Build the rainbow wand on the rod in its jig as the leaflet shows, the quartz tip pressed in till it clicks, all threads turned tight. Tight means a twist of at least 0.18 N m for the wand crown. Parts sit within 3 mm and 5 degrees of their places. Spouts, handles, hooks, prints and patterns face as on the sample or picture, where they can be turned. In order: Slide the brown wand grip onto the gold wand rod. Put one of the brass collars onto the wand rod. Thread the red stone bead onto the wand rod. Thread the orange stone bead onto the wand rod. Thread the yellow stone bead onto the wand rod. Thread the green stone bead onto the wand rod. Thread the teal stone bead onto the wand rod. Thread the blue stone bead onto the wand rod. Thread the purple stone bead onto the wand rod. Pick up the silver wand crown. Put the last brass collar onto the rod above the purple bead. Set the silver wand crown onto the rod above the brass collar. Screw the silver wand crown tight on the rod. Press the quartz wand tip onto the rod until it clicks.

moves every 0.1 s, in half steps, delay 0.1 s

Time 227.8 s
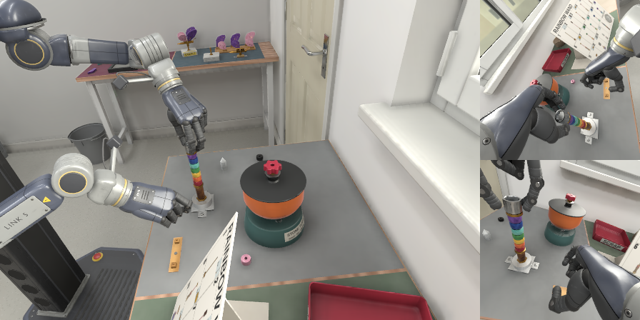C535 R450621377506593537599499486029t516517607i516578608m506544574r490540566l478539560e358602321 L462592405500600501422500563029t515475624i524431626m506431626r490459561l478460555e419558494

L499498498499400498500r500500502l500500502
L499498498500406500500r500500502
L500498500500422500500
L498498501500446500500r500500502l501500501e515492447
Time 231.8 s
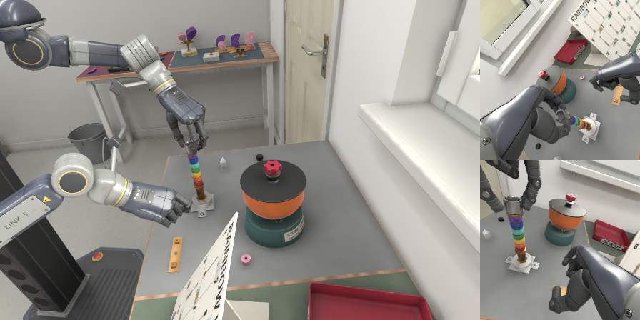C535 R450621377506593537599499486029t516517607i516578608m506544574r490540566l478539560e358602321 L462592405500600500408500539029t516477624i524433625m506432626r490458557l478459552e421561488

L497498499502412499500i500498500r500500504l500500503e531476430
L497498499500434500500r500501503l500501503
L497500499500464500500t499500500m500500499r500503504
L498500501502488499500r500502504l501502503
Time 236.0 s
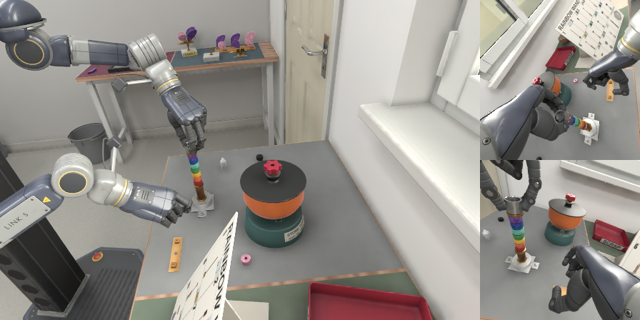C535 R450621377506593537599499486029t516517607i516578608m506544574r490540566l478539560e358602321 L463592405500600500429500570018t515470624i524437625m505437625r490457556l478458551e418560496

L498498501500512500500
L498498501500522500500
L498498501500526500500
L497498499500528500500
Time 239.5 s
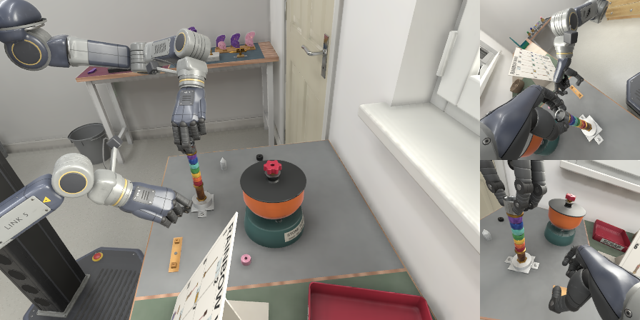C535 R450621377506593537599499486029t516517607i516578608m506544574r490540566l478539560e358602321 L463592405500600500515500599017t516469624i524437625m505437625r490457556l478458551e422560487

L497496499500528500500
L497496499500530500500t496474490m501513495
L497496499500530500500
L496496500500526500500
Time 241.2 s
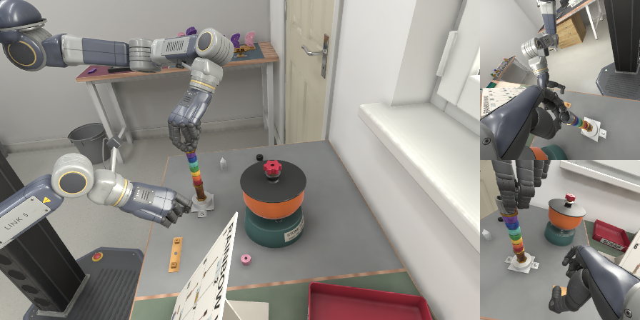C535 R450621376506593537599499486029t516517607i516578608m506544574r490540566l478539560e358602321 L462592405499600499569501573000t506455619i524441624m507444623r490457556l478458551e428553471

L498500505t510494499i499506498m499504498
Lm500505498
L497498504500500500500t507495499i500504499
Lt507494499i499505499
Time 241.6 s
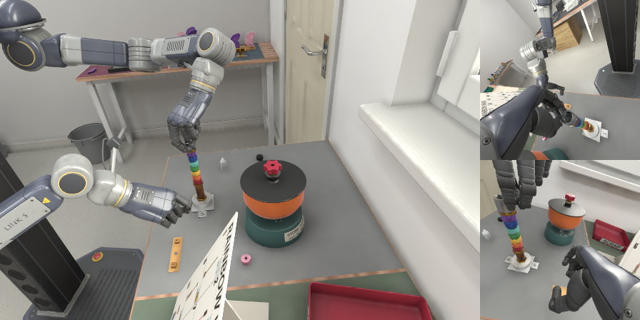C535 R450621376506593537599499486029t516517607i516578608m506544574r490540566l478539560e358602321 L463592404499600499569501572000t510454620i523443623m506444623r490457556l478458550e428553470

hold
Lt506493498i499505499m499506498
Ll500500501
Lt506499499i500501499m500502499r500500502
Lt505512503i501492501m501492501r500502506l501502505
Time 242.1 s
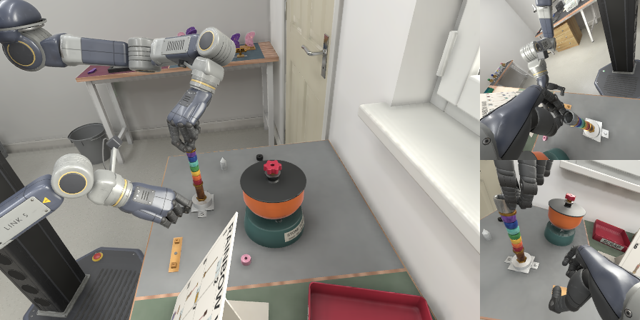C535 R450621376506593537599499486029t516517607i516578608m506544574r490540566l478539560e358602321 L463591404499600499570501572000t511455621i523444624m506444624r490457556l478458551e428553470

Lt504523504i501485501m501484501r500504507l502503506
Lt504525504i501484501m500484501r500502507l501502507
Lt505526504m500489501
Lt507525502r500499503
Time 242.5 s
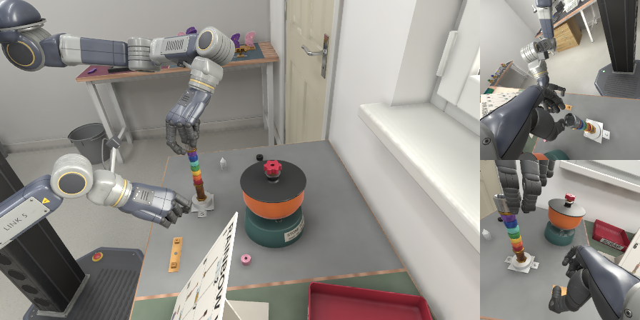C535 R449621376506593537599499486029t516517607i516578608m506544574r490540566l478539560e358602321 L462591404500600499570501571032t511475624i524429625m506428625r490460564l479461558e428553470

Lt507516500r500500502l500500502
Lt501502500
Lt498494500
L497500499t497491500
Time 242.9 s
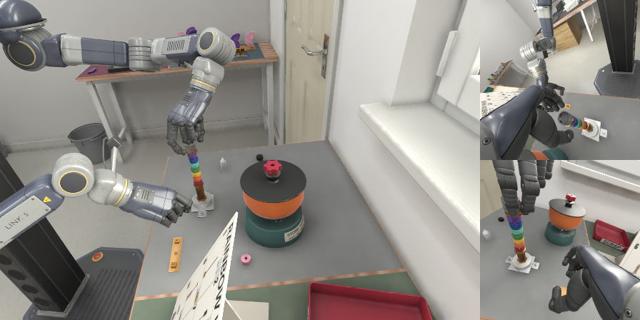C535 R450621377506593537599499486029t516517607i516578608m506544574r490540566l478539560e359602321 L463591405499600499569501572044t517486624i524427625m507427625r490460566l478461560e428553470

hold
hold
Lt500499500
hold
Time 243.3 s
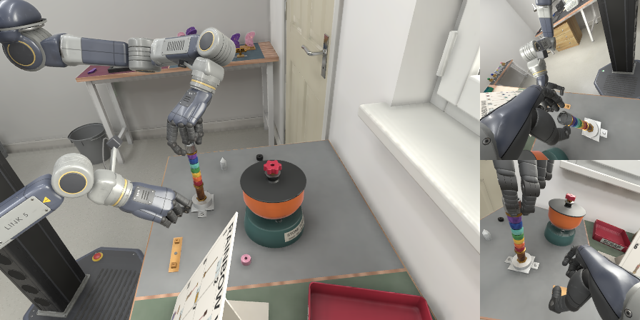C535 R450621377506593537599499486029t516517607i516578608m506544574r490540566l478539560e359602321 L463592405499600499569501572038t515480624i524427625m507427625r490460566l478461560e428553470

hold
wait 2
L498500501502498499500
L497500499
hold
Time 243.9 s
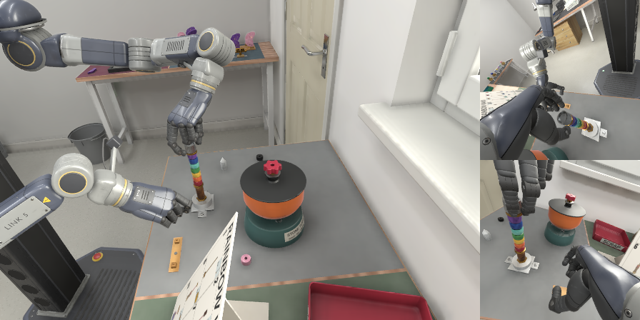C535 R450621377506593537599499486029t516517607i516578608m506544574r490540566l478539560e358602321 L463592404500600500569500573038t515480624i524427625m507427625r490460566l478461560e428553470

hold
hold
L497502504502494504500
L498504505505486506500
L500502504507478510500
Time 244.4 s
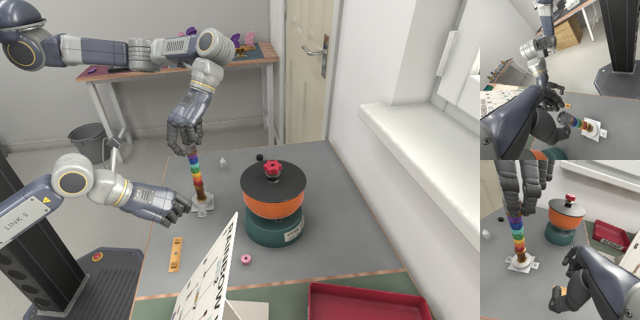C535 R450621376506593537599499486029t516517607i516578608m506544574r490540566l478539560e358602321 L462592405498600501566501575038t515480624i524427625m507427625r490460566l478461560e427553471

L501500502508472511500
L502498499509468513500
L502498499510468515500
L500500500508468516500
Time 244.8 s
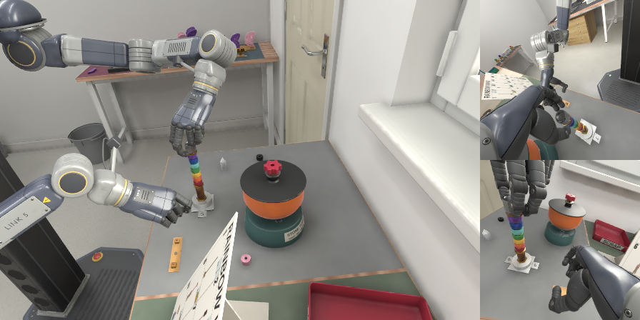C535 R450621377506593537599499486029t516517607i516578608m506544574r490540566l478539560e358602321 L463592405487599506549501587038t515480624i524427625m507427625r490460566l478461560e427554471

L500500500507468517500
L501498502507468517500e500498504
L501500502506470515500
L501500502504470516500
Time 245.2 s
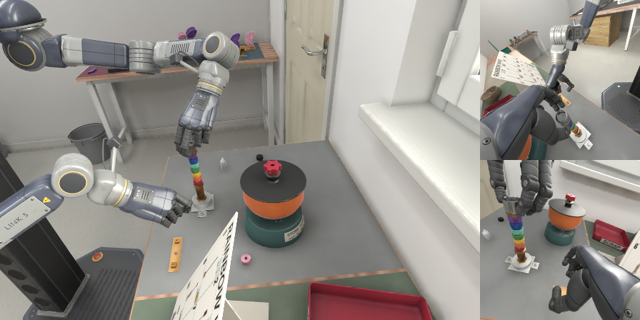C535 R450621377506593537599499486029t516517607i516578608m506544574r490540566l478539560e358602321 L463592405473596507526500597038t515480624i524427625m507427625r490460566l478461560e427555472

L501500502502468517500
L502500504500468518500
L500500504500470518500
L500500504500470518500
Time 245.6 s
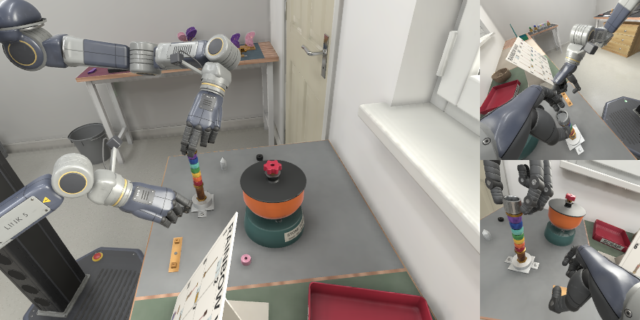C535 R450621377506593537599499486029t516517607i516578608m506544574r490540566l478539560e358602321 L463593405459591500502501600038t515480624i524427625m507427625r490460566l478461560e426558476

L499500503498468517500
L500500504498468517500e491514525
L500500504498468517500
L500500504495468516500
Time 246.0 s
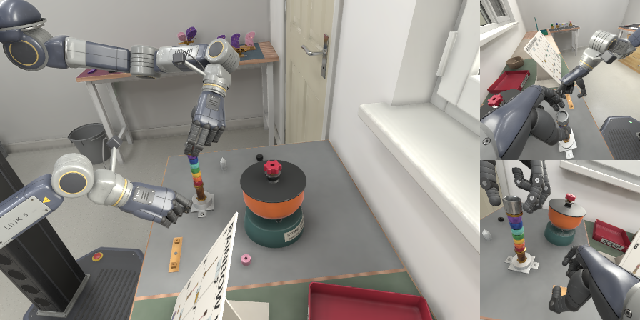C535 R450621377506593537599499486029t516517607i516578608m506544574r490540566l478539560e358602321 L463593405449585488478500598038t515480624i524427625m507427625r490460566l478461560e423562481

L498502505493470517500
L498502505493470517500
L497500504492468515500
L497500504491468514500
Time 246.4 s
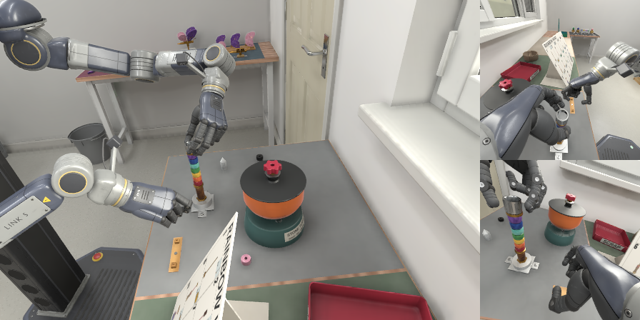C535 R450621377506593537599499486029t516517607i516578608m506544574r490540566l478539560e358602321 L463593406443577471456500590038t515480624i524427625m507427625r490460566l478461560e418568488

L498502505491470514500e475526529
L497502506490470514500
L496502505490468514500
L496502505489468513500
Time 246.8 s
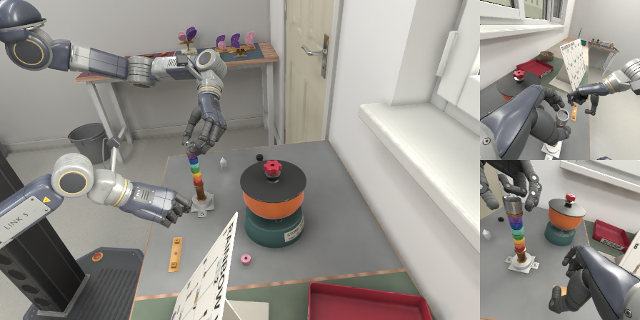C535 R450621377506593537599499486029t516517607i516578608m506544574r490540566l478539560e358602321 L463593406444568452435500576038t515480624i524427625m507427625r490460566l478461560e412575494

L496502505486470512500
L496502505486470512500e460532523
L496502505486468512500
L496502505485468510500
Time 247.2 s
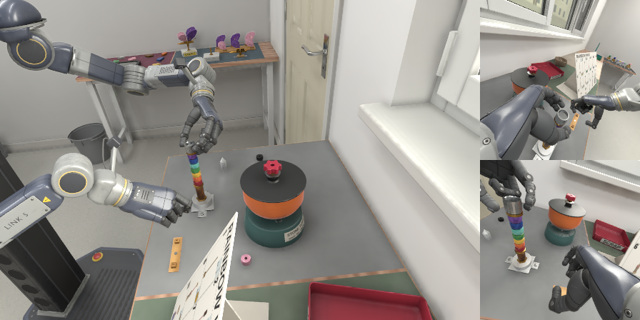C535 R450621377506593537599499486029t516517607i516578608m506544574r490540566l478539560e359602321 L463593406452557433419500559038t515480624i524427625m507427625r490460566l478461560e402583499

L493502504486468507500
L493502504486470507500
L493502504483470507500
L495504503483468507500e446538501
